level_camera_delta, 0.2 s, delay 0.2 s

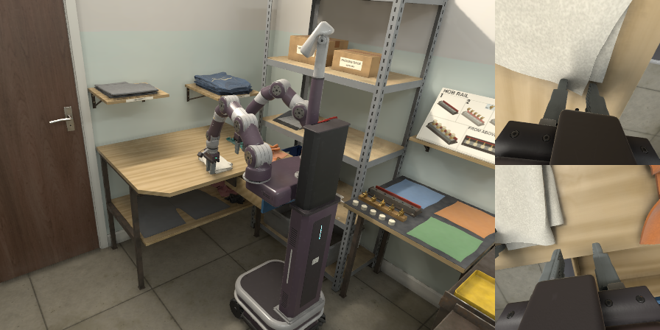R 9 833 1936, -8 99 11, 78 0 62, 44. L -158 927 1840, -5 100 7, 62 9 -78, 30. Base. Camera 1744, 3 43 90, 100 -6 0

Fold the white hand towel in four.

R500500500 L498504502499499499487 B500500500
